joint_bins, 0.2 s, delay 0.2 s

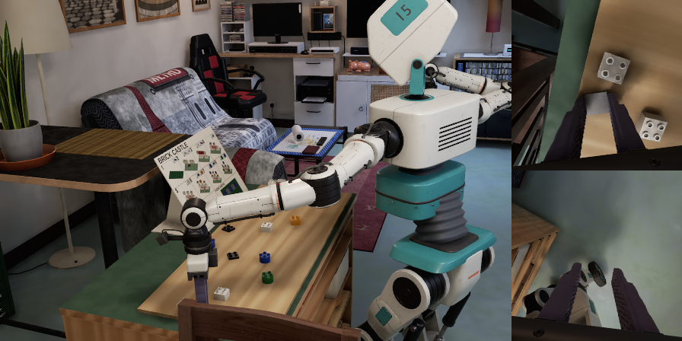R joints 134 92 -110 133 -74 108 -97, 280 -370 194, 0 0 -100, -63 -78 0, 44. L joints 98 112 -106 62 -89 81 2, 124 776 28, 0 0 -100, 80 -61 0, 31. Torso joints 328. Base. Camera -897 1406 803, 74 -59 -33, -64 -77 -4

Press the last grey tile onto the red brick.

128 128 128 128 128 128 128 87 130 129 135 129 122 136 129 0 128 128 128 128
